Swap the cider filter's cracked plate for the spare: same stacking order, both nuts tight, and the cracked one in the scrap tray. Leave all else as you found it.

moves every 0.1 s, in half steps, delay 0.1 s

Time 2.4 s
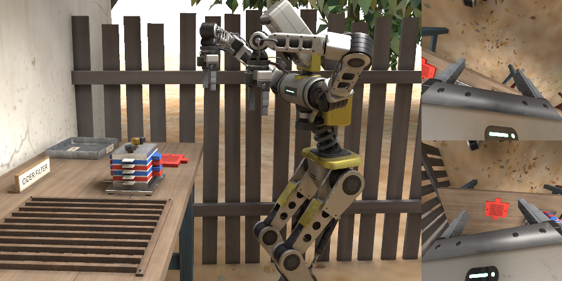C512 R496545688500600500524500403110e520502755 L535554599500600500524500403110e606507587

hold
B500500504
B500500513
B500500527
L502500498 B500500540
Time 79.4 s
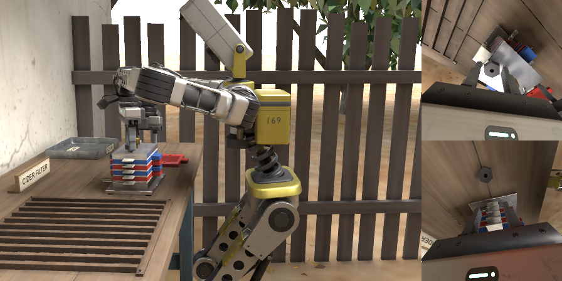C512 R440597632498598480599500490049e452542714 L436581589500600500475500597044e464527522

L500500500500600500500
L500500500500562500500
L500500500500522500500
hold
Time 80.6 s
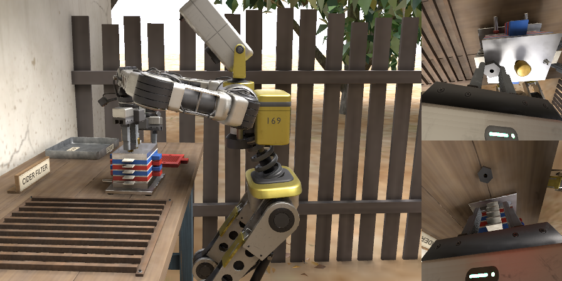C512 R440597632498598480599500490049e452543714 L436581588500600500536500593030e463530522

L500500502500394500500
L500500500500392500500e506484500
L500500500500392500500
L500500500500390500500
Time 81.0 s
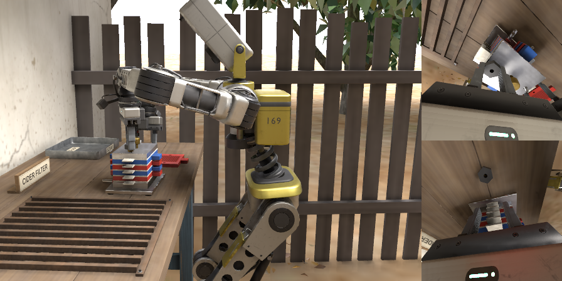C512 R441597632498598480599500490049e452543714 L436581589500600500459500591030e464527522

L500500500500390500500e506482502
L500500500500390500500
L500500500500392500500
L502500500500392500500e506482502
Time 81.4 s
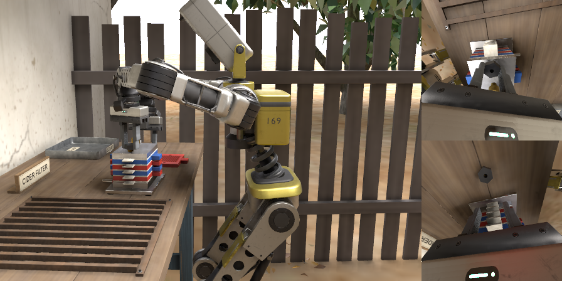C512 R440597632498598480599500490049e452543714 L436581589500600500405500531030e465523523

L502500498500390500500
L502500498500390500500
L502500498500392500500e506480506
L502500500500392500500
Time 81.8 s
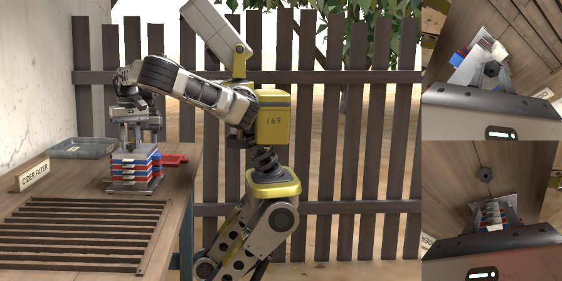C512 R440597632498598480599500490049e452543714 L436581589500600500413500451030e466520523

L504500500500390500500
L504500500500392500500e508478508
L504500500500392500500
L504500500500390500500
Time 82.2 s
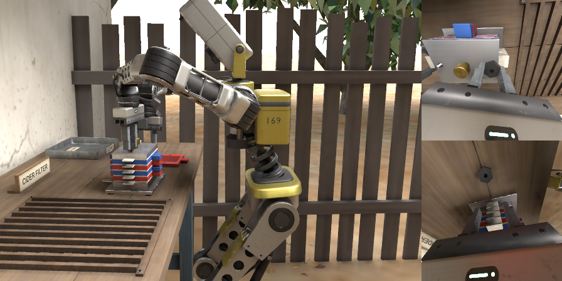C512 R440597632498598480599500490049e452543714 L435581589500600500476500403030e467516524

L504500500500392500500e508476510
L504500500500392500500
L504500502500392500500e511472513
L504500502500392500500
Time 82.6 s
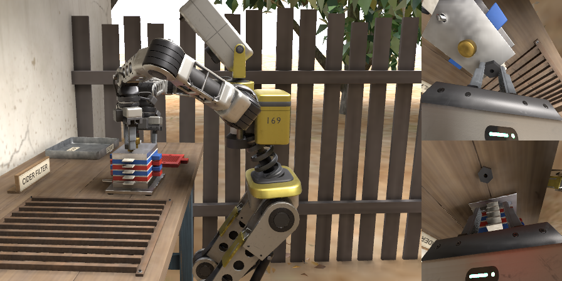C512 R440597632498598480599500490049e452542714 L435581588500600500556500417030e469511526

L504500502500390500500
L504500502500398500500e511474515
L502496502500438500500
L502492502500478500500
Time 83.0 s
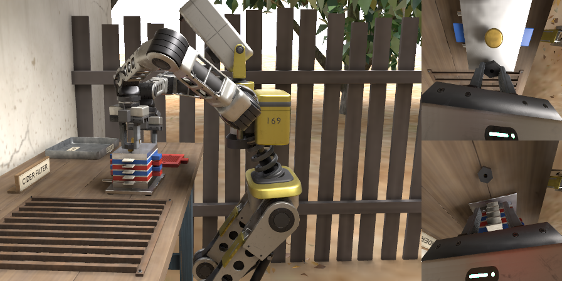C512 R440597632498598480599500490049e452543714 L436581588499600500598501478030e471505529

hold
hold
hold
L502490502
